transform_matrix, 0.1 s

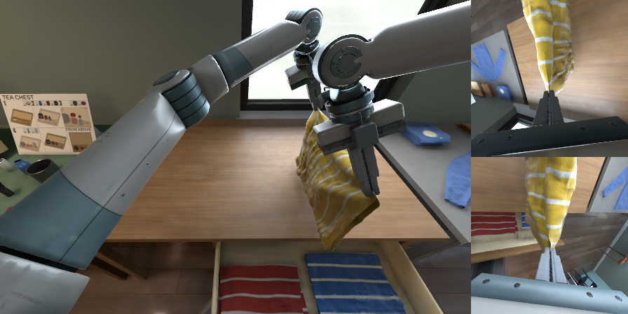R 349 -281 1104, -36 -44 -82, 1 -88 47, 3. L 688 -281 1105, 14 -47 -87, 0 88 -47, 2. Base. Head 0 45. Camera 137 -3 1412, 70 0 -71, 0 -100 0
right matrix: 0.934 0.006 -0.358 0.349 -0.164 -0.883 -0.440 -0.281 -0.319 0.470 -0.823 1.104; gripper: 0.003
left matrix: -0.990 0.003 0.140 0.688 -0.063 0.883 -0.466 -0.281 -0.125 -0.470 -0.874 1.105; gripper: 0.002
base: 0.000 0.000 0.000
head: 0.001 0.787

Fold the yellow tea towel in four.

right matrix: 0.934 0.006 -0.358 0.357 -0.164 -0.883 -0.441 -0.269 -0.318 0.470 -0.823 1.084; gripper: 0.001
left matrix: -0.990 -0.005 0.143 0.696 -0.072 0.883 -0.463 -0.269 -0.124 -0.469 -0.875 1.084; gripper: 0.000
head: 0.001 0.784
